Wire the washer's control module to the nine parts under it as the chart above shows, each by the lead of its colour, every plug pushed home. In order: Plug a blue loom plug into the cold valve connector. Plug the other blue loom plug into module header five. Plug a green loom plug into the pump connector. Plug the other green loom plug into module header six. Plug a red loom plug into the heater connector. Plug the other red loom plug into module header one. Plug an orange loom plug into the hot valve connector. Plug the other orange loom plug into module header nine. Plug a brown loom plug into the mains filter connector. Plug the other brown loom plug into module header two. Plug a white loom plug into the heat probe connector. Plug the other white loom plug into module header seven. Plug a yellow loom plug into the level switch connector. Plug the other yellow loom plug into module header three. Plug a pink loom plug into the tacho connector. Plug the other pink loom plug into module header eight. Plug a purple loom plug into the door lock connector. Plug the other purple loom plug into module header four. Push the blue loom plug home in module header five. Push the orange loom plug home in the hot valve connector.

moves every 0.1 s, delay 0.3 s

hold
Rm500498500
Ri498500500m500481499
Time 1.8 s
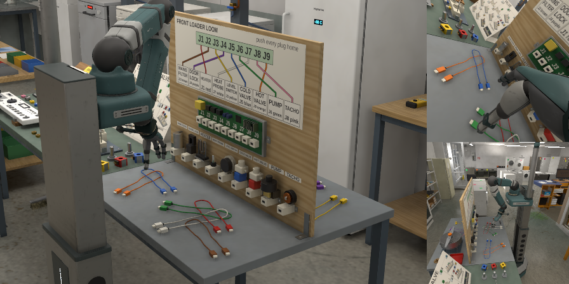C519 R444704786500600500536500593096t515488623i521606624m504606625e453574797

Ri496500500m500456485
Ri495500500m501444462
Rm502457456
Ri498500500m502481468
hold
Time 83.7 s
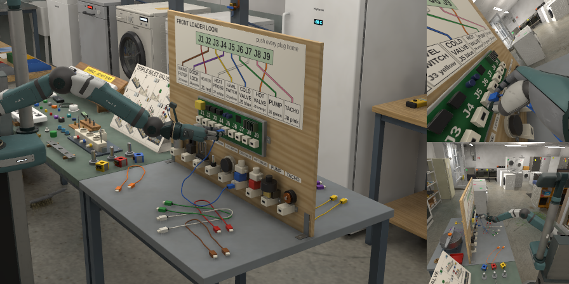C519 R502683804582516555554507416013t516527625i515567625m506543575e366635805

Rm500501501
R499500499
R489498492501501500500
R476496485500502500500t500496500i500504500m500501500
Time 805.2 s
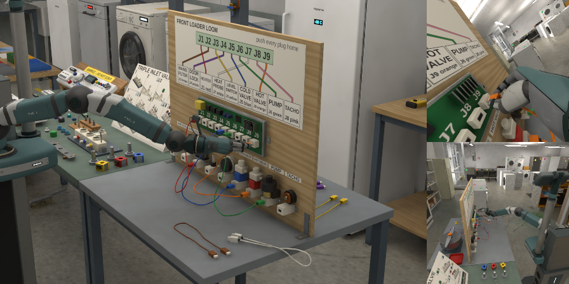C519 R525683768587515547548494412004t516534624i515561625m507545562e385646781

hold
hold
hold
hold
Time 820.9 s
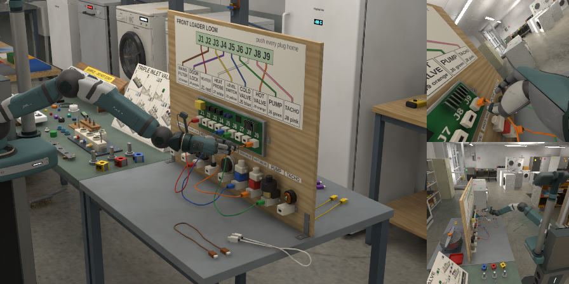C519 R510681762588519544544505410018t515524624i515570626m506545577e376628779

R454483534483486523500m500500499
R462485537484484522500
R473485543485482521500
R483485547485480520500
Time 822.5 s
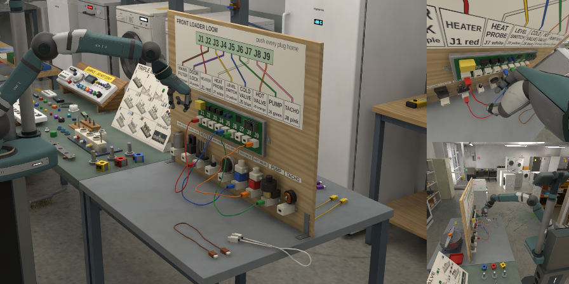C519 R466664819491595529594518470018t515524624i515570626m506544574e355603799

B500500495
B501500482
B503500469
R501500497 B503500465
B502500474
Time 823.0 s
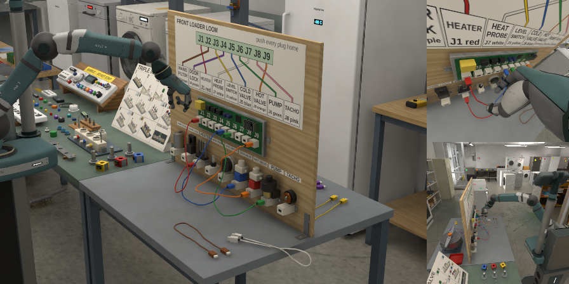C519 R466664818492595529594518470018t515524624i515570626m506544574e355603799

R499499501500500500500 B502500490
R499499503 B506500500
B513500502
B521500501
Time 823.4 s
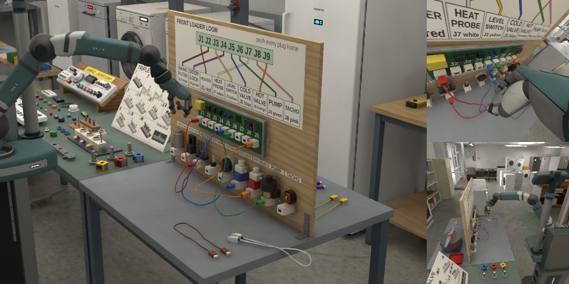C519 R468664801494595530591518461018t515524624i515570626m506544574e354603793

B529500500
B535500499
B542500499
B548500499
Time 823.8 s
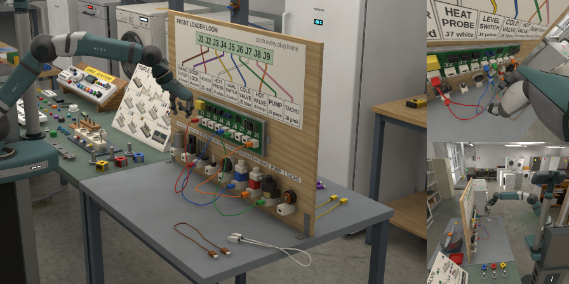C519 R470664799494595530591517462018t515524624i515570626m506544574e357603788

B553500499
B558500499
B562500499
B565500499
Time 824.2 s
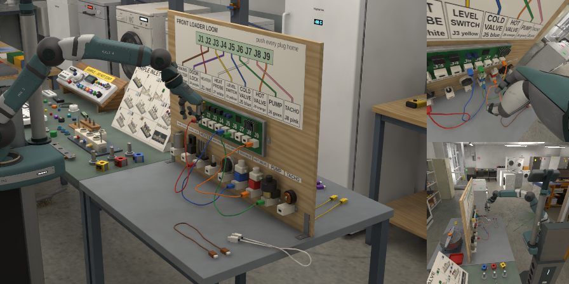C519 R480664783494595530591517461018t515524624i515570626m506544574e367603773

B568500499
B570500499
B572500499
B571500499
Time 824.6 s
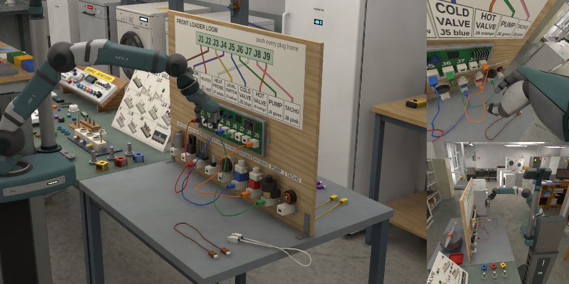C519 R492664763494595530590517461018t515524624i515570626m506544574e381603751

B571500499
B570500499
B568500499
B566500499
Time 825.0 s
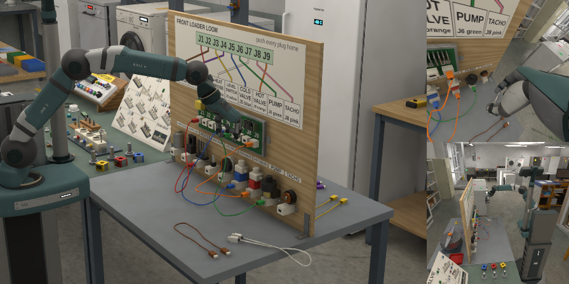C519 R511664733494595530590518461018t515524624i515570626m506544574e398603724

B562500499
B557500499
B553500499
B548500500
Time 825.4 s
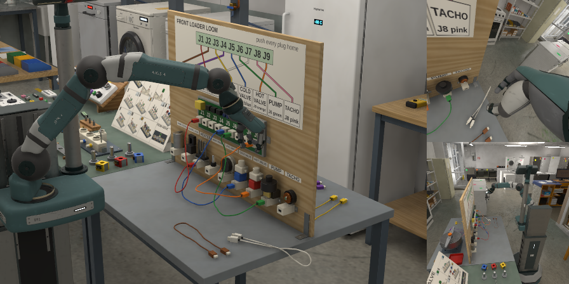C519 R527664707495595530590518461018t515524624i515570626m506544574e414603699

B542500500
B535500500
B528500499
B521500499
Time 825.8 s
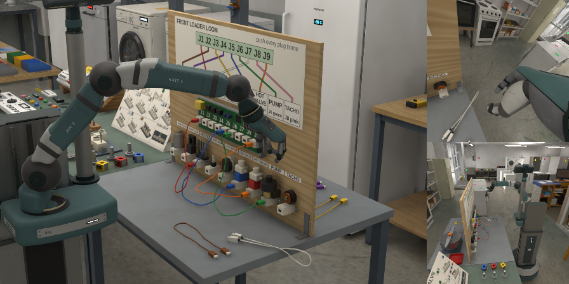C519 R538664689495595530590518461018t515524624i515570626m506544574e426603679

B513500500
B506500500
hold
hold
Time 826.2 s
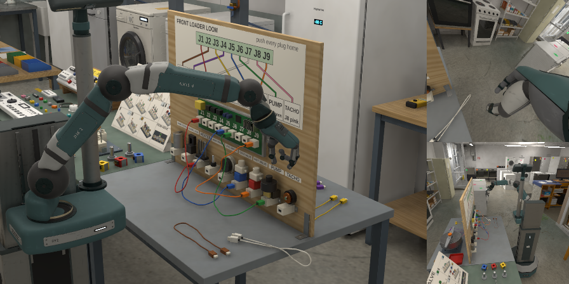C519 R546664677495595530590518460018t515524624i515570626m506544574e433603668

hold
R496504501503505503500
R491509503506512507500
R487514505509517511500
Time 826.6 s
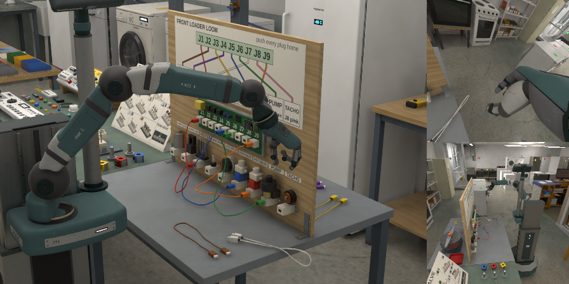C519 R547664675495595530590518460018t515524624i515570626m506544574e434603667

R485517506509521514500
R483518506509524515500
R482519506508525515500
R481519506506525515500
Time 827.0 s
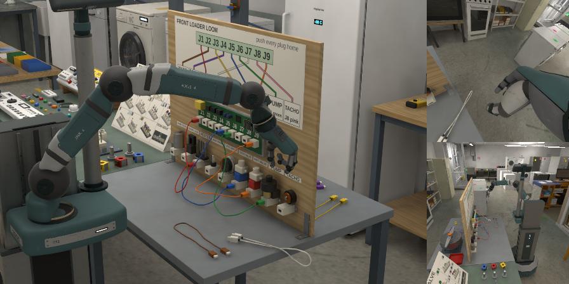C519 R544667676491592539581529449018t515524624i515570626m506544574e435604667

R481519506505525516500
R481518506503526516500
R481519506501526515500
R480519506500526515500
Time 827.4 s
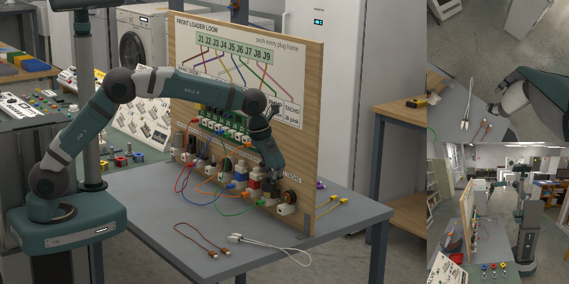C519 R536675680489584554549552429018t515524624i515570626m506544574e436605668

R481518506498526515500
R481518507496525515500
R480519507495525516500
R480518506493525515500
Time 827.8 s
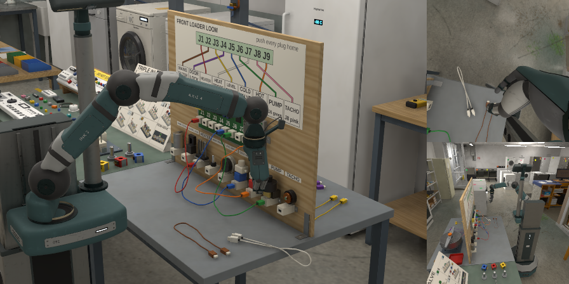C519 R528684683494580560505560420018t515524624i515570626m506544574e439607670

R481518507491525515500
R481518507489524514500
R481518507487523514500
R480518507486522514500
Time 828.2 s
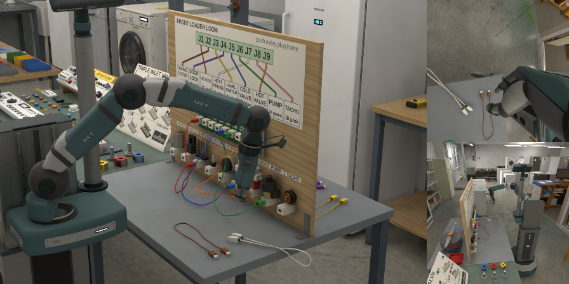C519 R520692686498583555462550423018t515524624i515570626m506544574e442611672

R481520507484521513500
R483527506483519512500
R485535505484516510500
R491537503490510506500
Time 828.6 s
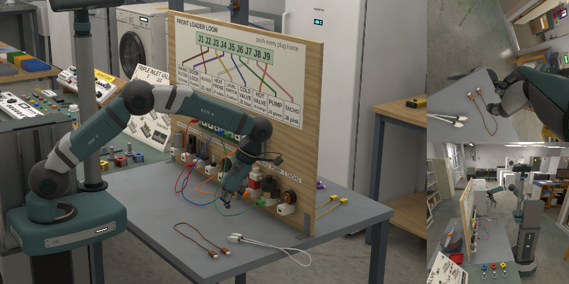C519 R512699688497591542431529433018t515524624i515570626m506544574e447616676

R496533501496504503500
R499519499
R500506499
hold
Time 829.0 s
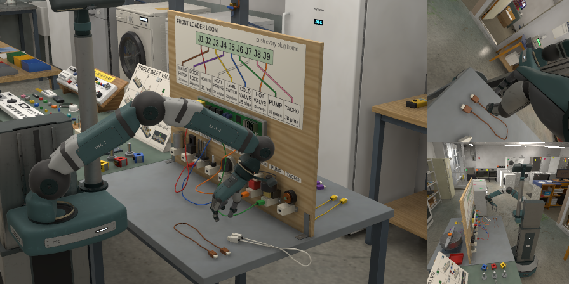C519 R505712690490597522413502451018t515524624i515570626m506544574e453626680

hold
R494511500
R488523501
R484531501499500499500
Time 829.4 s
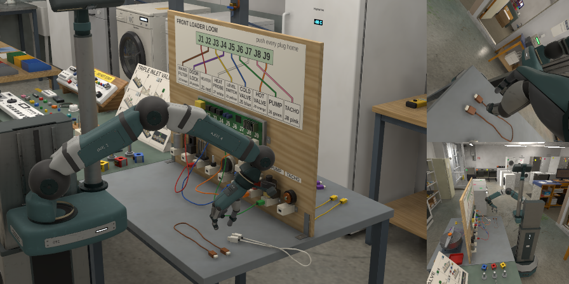C519 R505719690489597521412500452018t515524624i515570626m506544574e455628681

R484535502
R487536502500499500500
R491534503
R495525502500499500500
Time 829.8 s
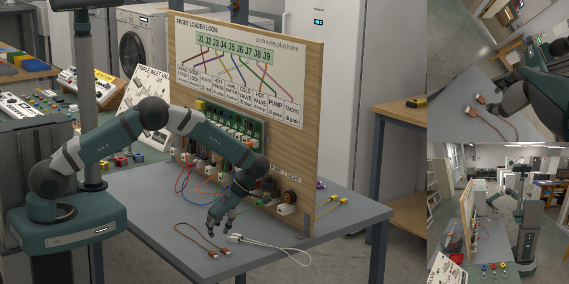C519 R500728690489597520412500452018t515524624i515570626m506544574e455629681

R498515502
R499506501
hold
hold
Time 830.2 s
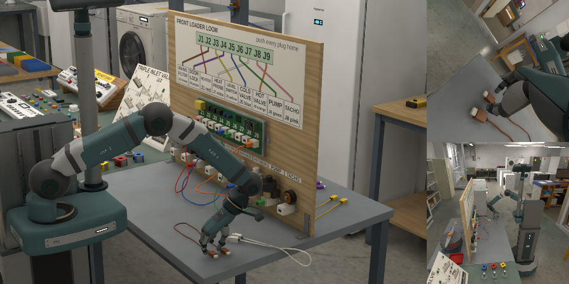C519 R496742691489597520413500451018t515524624i515570626m506544574e458634683

Rt500505500i500495500
hold
Ri500494500
Rt500504500i500494500
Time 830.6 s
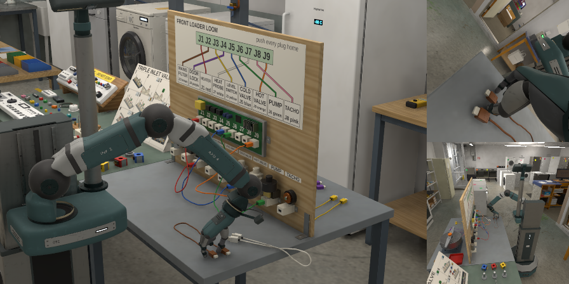C519 R496743692489597520413500451018t515524624i515570626m506544574e458635684

Rt500504500i500494500
Ri501493500
Rt500504500i501493499
R500501500t500502500i501495499
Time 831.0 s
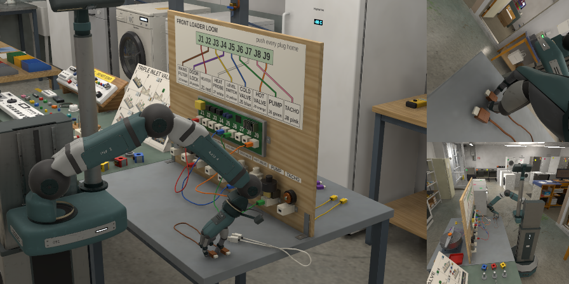C519 R496743692489597520413500451010t515529624i515564626m506544574e458635684

Rt500506498i501493497m500500498
Rt501510497i502489496m500500497
Rt501511496m500500497
Rt501511497i502489497m500500497
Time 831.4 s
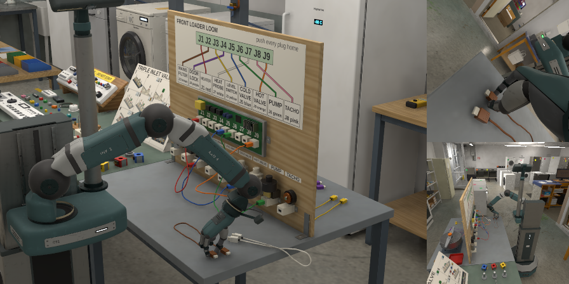C519 R496743692489597520413500451006t515531625i515560626m506544574e458634684

Rm500500497
Rm500500497
Rm500500497
R500500500t501513496i502487495m500500497
